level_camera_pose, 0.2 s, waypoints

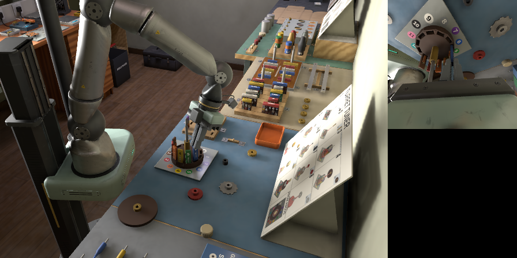R 1 607 802, -30 93 -22, 58 0 -81, 5. Base. Camera 703, 0 57 82, 100 1 0
R500652450470593478558500419005 B500500500

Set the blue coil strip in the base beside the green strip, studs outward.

R500654450470593478558500419000
